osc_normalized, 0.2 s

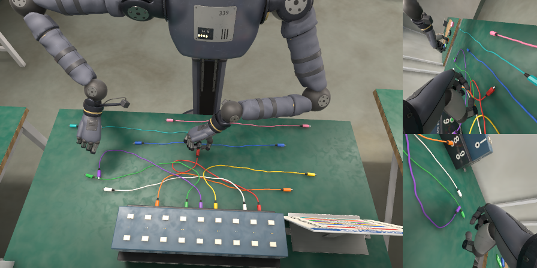R 366 -438 894, 6 -42 -91, 99 15 0, 10, tips 17 29 106, 18 64 108, 6 43 74, -10 40 66, -21 39 60. L 365 -43 868, 42 -5 -91, 11 99 0, 10, tips 18 -29 107, 18 -65 108, 6 -43 74, -10 -40 66, -21 -39 60. Base. Camera 791 -37 1760, -49 1 -87, -2 100 2

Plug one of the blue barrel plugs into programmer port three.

[0.000, 0.000, 0.000, 0.000, 0.000, 0.000, 0.80, 0.000, 0.000, 0.000, 0.000, 0.000, 0.000, 0.000, 0.000, 0.000, 0.000, 0.000, 0.000, 0.000, 0.000, 0.000, -0.009, 0.000, -0.073, 0.003, -0.002, 0.004, 0.79, 0.000, 0.000, 0.000, 0.000, 0.000, 0.000, 0.000, 0.000, 0.000, 0.000, 0.000, 0.000, 0.000, 0.000, 0.000, 0.000, 0.000, 0.000]
